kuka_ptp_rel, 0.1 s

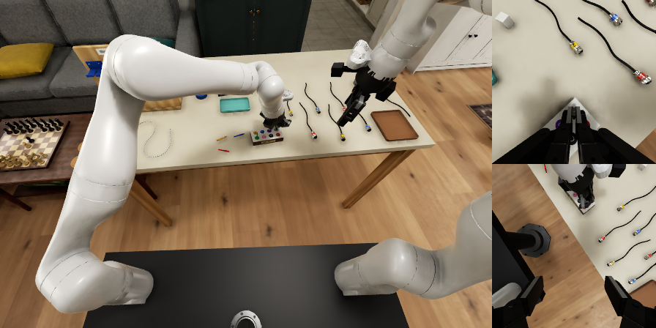R joints -26 9 -28 93 -3 73 59, 451 -300 277, 10 13 -99, 87 -49 2, 85. L joints 33 51 -19 70 31 38 150, 610 -148 69, 37 -24 -90, -54 -84 0, 4. Camera 14 -2 693, 54 -2 -84, -3 -100 0

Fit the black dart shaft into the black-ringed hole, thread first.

L: PTP_REL {A1 0.13, A2 -1.16, A3 0.48, A4 0.64, A5 -1.05, A6 0.26, A7 0.61}
L: GRIP(0.0)
